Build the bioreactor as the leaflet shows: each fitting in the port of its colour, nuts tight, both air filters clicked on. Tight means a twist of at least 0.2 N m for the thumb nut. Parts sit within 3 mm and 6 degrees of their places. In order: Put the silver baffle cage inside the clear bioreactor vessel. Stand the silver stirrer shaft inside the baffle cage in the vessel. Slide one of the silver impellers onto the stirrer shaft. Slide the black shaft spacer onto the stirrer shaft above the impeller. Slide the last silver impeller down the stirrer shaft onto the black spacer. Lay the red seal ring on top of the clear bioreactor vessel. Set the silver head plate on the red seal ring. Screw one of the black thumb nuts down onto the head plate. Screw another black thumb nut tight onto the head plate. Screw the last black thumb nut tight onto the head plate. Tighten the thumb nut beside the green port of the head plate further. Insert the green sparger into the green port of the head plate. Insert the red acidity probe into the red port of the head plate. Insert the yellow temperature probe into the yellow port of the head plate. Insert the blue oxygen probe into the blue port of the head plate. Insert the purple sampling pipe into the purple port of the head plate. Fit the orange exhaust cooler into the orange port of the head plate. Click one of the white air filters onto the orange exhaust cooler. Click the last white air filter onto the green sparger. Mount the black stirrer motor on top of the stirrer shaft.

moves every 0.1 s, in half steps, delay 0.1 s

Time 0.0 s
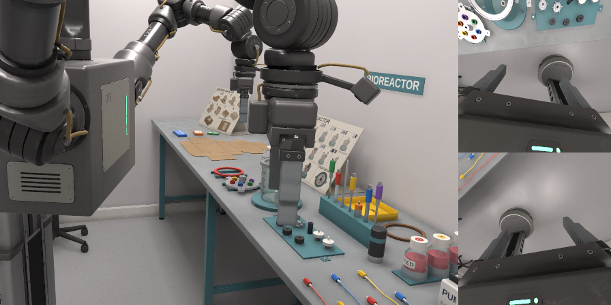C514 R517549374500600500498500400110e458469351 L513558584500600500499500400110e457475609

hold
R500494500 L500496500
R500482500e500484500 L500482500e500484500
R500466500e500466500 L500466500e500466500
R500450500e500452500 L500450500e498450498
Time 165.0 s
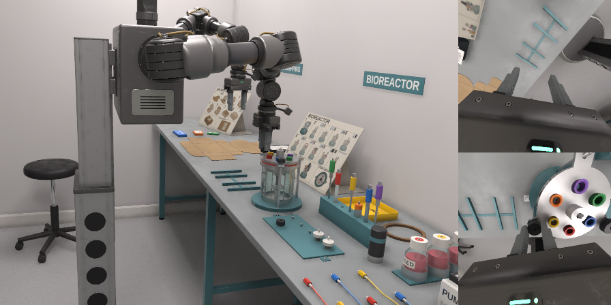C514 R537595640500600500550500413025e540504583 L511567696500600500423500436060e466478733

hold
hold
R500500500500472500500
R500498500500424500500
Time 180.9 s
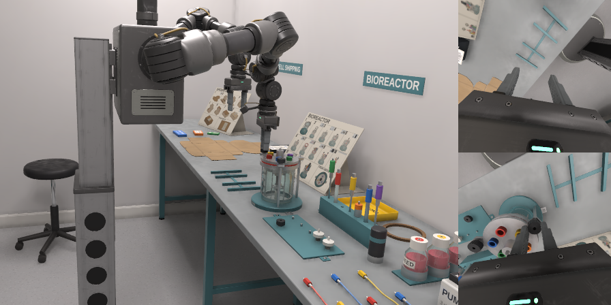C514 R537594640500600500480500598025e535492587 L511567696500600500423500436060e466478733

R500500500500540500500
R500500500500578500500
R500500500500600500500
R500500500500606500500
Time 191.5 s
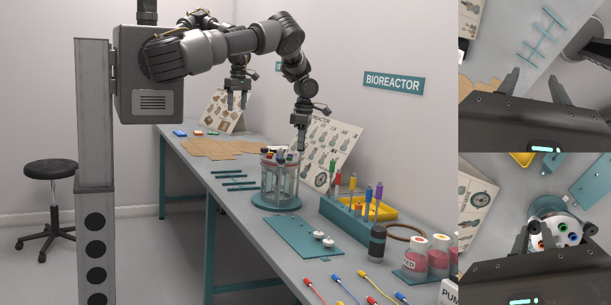C514 R569590631500600500470500405025e539492581 L511567696500600500423500436060e466479734

R500520500
R500514500
hold
hold
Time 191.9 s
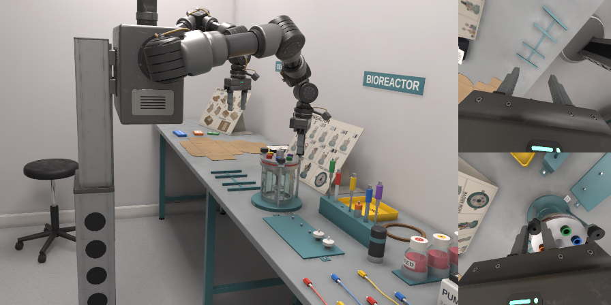C514 R569594631500600500470500405025e540495581 L511567696500600500423500436060e466479734

R500502500500548500500
R500502500500596500500e513532489
R500502498500626500500
R500502498500628500500
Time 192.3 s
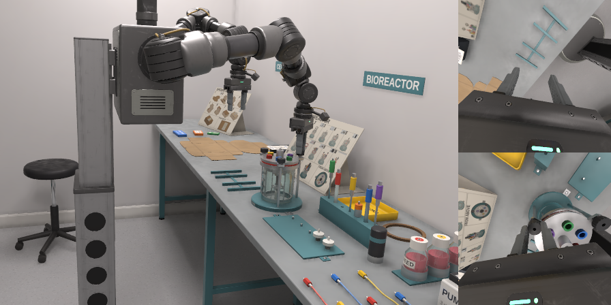C514 R569594631500600500444500417025e541497581 L511567696500600500423500436060e466479734

R500502498500628500500
R500502498500628500500
R500502498500630500500
R500502498500630500500e502518498
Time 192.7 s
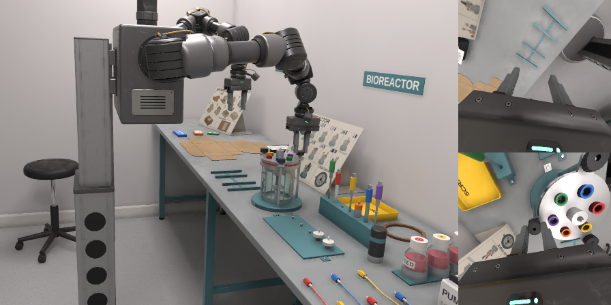C514 R569594631500600500401500488025e543504579 L511567696500600500423500436060e466479734

R498502498500630500500e502506496
R498502498500628500500e502504496
R498502498500628500500e502502496
R498502498500628500500e500496498
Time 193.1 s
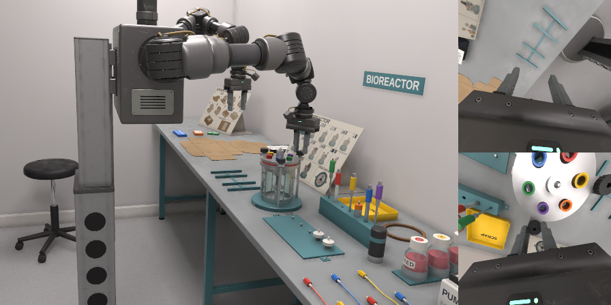C514 R569594631500600500426500568025e543506579 L511567696500600500423500436060e466479734

R498502498500628500500 Le500494496
R498502498500628500500e500502498
R498502500500628500500e500498500
R498502500500628500500e498500504
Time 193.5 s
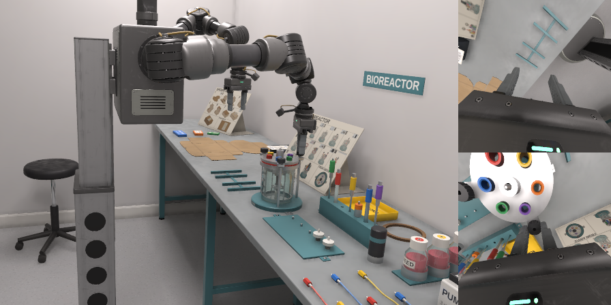C514 R569594631500600500504500600025e544506578 L511567697500600500423500436060e466478733

R498502500500628500500e500502502
R498502500500628500500e502504498
R498502500500628500500e502504498
R498502500500628500500e500500500
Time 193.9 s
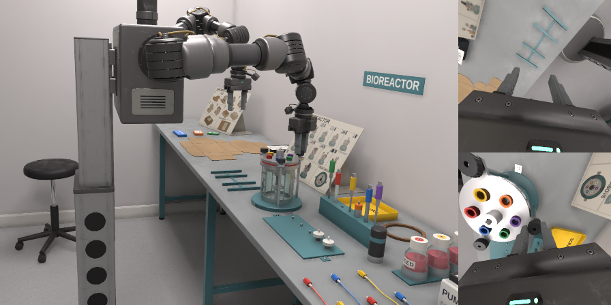C514 R569594631500600500578500562025e543506579 L511567696500600500423500436060e466478733

R498502500500628500500e502500498
R500502500500630500500e502500498
R500502500500628500500e502502498
R500502500500628500500e502500498
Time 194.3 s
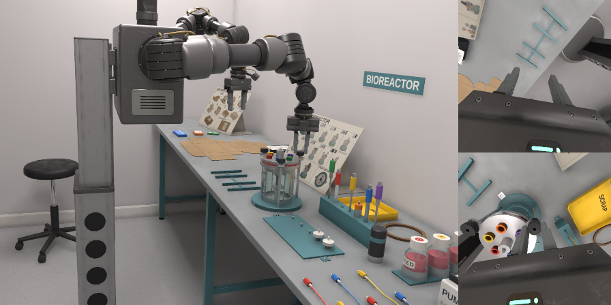C514 R569594631500600500598500481025e543506579 L511567696500600500423500436060e466478733

R500502500500630500500e502504498
R500502500500620500500e502504498
R500502500500580500500
hold
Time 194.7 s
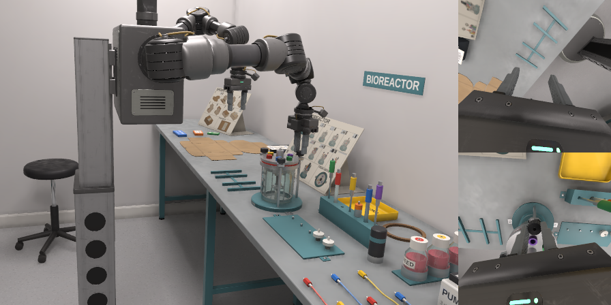C514 R569594631500600500551500414025e543507579 L511567696500600500423500436060e466478733

R500502500500508500500
hold
hold
R500502500500498500510
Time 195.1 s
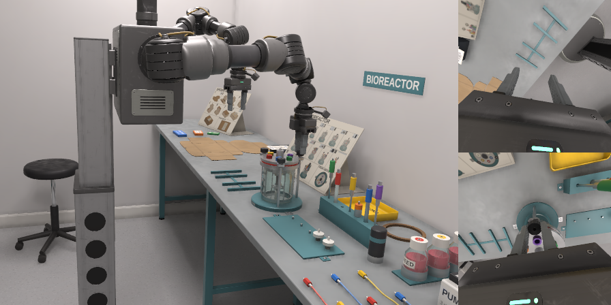C514 R569594631500600500536500407025e543507579 L511567696500600500423500436060e466478733

R500502500500498500507
hold
hold
R500498500502474500500
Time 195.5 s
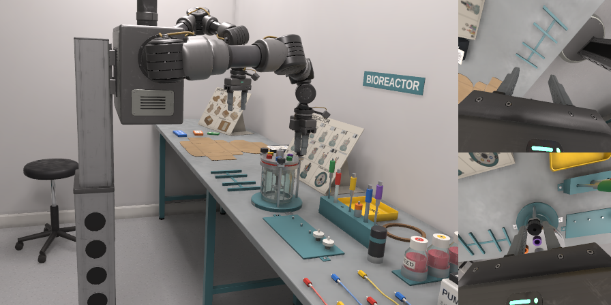C514 R569594631500600499537500407032e543507579 L511567696500600500423500436060e466478733

R500498500502430500500
R500498498500392500500
R500500500500376500500e493466505
R500500500500374500500
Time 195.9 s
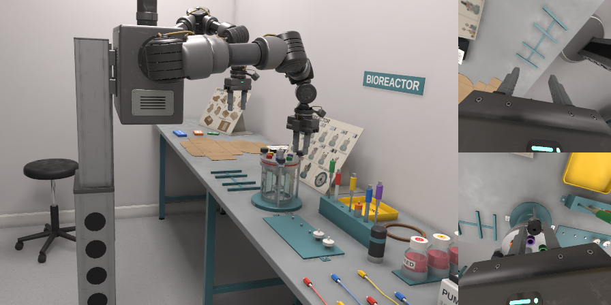C514 R569594631500600500577500436032e543505579 L511567696500600500423500436060e466478733

R500500498500374500500
R498500498500374500500e496484504
R500498500500374500500e498494502
R500500500500374500500e500502500
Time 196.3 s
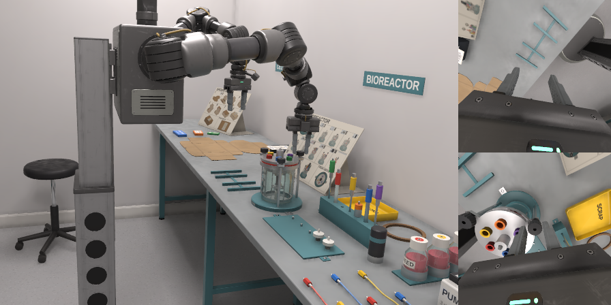C514 R569594631500600500599500516032e542499580 L511567696500600500423500436060e466478733

R500500500500374500500e500502500
R500500500500372500500e502502496
R500498500500374500500e502502496
R500500500500374500500e500500500
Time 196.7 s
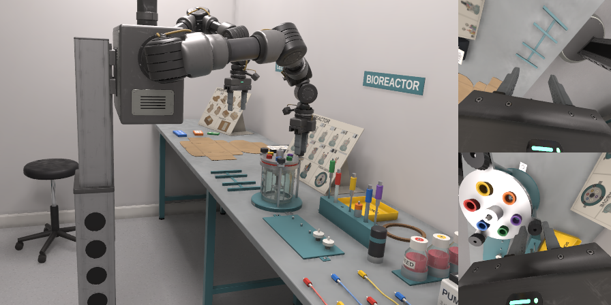C514 R569594631500600500554500584032e542500580 L511567696500600500423500436060e466478733

R500500500500374500500e500500500
R500500500500374500500e500498498
R500500500500374500500e500498498
R498500500500374500500e500500500
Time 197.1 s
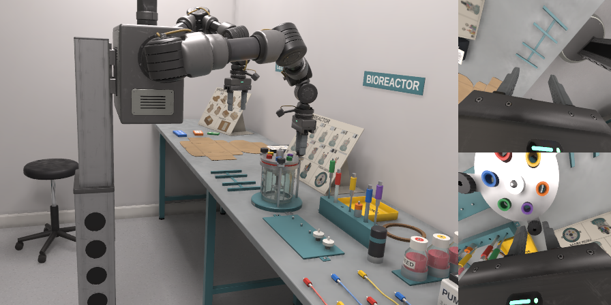C514 R569594631500600500472500596032e542500580 L511567696500600500423500436060e466478733

R500498500500374500500e500500500
R500500498500374500500e500500500
R500500498500374500500e500500500
R500500500500372500500e500500500
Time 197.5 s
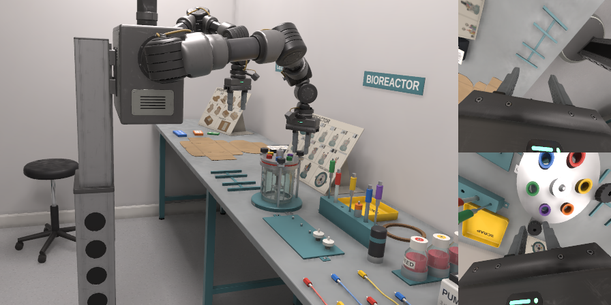C514 R569594631500600500409500542032e542500580 L511567696500600500423500436060e466478733

R500500500500374500500e500498500
R500500500500374500500e500496498
R500500500500376500500e500498500
R500500500500372500500e500500500
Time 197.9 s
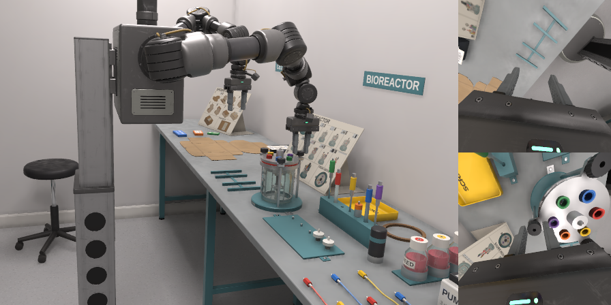C514 R569594631500600500408500460032e542499580 L511567696500600500423500436060e466478733

R500500500500374500500
R500500500500398500482
R500498500500446500500
hold
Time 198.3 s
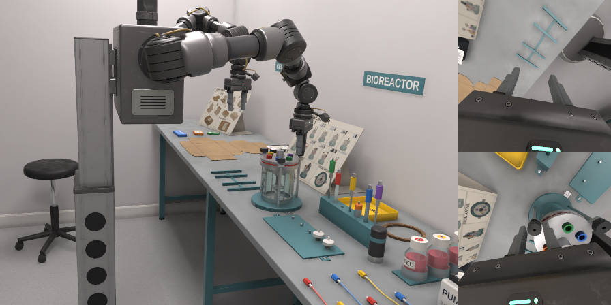C514 R569594631501600500460500408028e541497581 L511567696500600500423500436060e466478733

R498500500500498502500
R498500500500526500500
R498500500500574500500
R498500500500614500500
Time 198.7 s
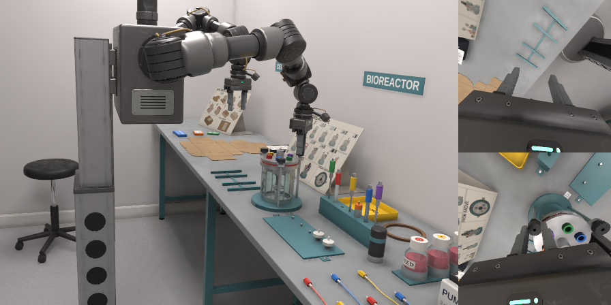C514 R569594631500600500453500412025e541497581 L511567696500600500423500436060e466478733

R498500500500632500500
R500500500500634500500
R500500500500632500500
R498500500502632500500
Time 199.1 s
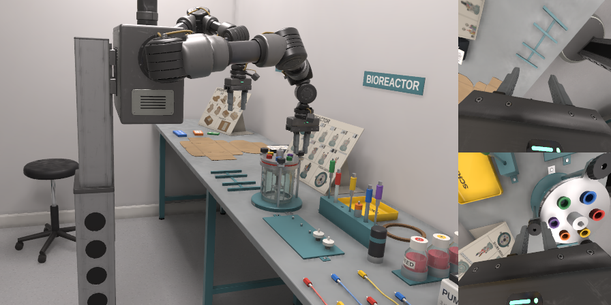C514 R569594631500600499403500478025e542503580 L511567696500600500423500436060e466478733

R500500500502634500500e505512492
R500500500500634500500e502500498
R500500500500632500500
R500500500500634500500e502504498
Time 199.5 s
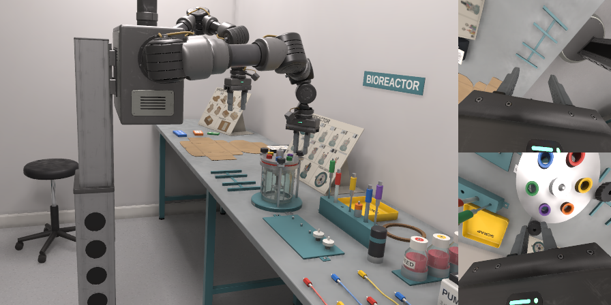C514 R569594631500600500422500562025e543506579 L511567696500600500423500436060e466478733

R500500500500632500500e500498500
R500500500500632500500e500494500
R500500500500634500500e500500500
R500500500500632500500e500500500
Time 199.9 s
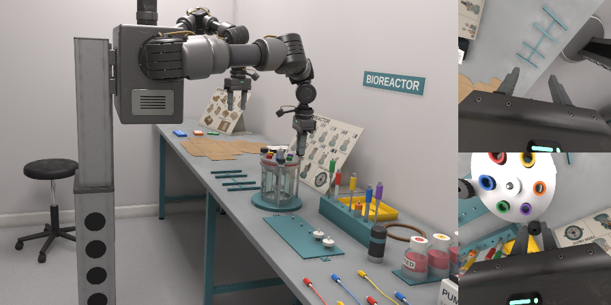C514 R569594631500600500500500600025e543506579 L511567696500600500423500436060e466478733

R500500500500632500500e500498500
R500500500500634500500e500498500
R500500498500634500500e502498496
R500500498500634500500e502500496
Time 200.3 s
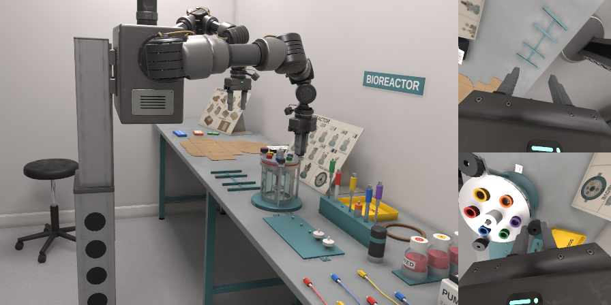C514 R569595631500600500578500562025e543506579 L511567696500600500423500436060e466478733

R500500498500632500500e502502496
R500500498500634500500e498502502
R500500500500632500500e502502498
R500500500500634500500e502500498
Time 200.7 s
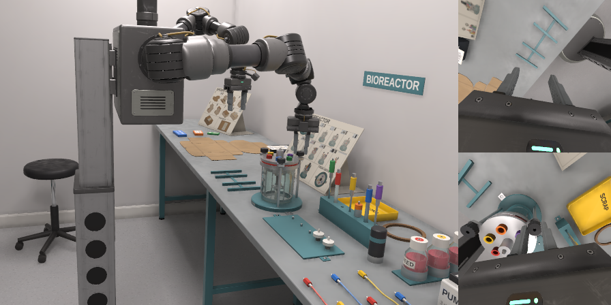C514 R569595631500600500598500478025e543506578 L511567696500600500423500436060e466478733

R500500500500632500500e502500498
R500500500500632500500
R500500500500632500500e504516498
R498500498500608500500
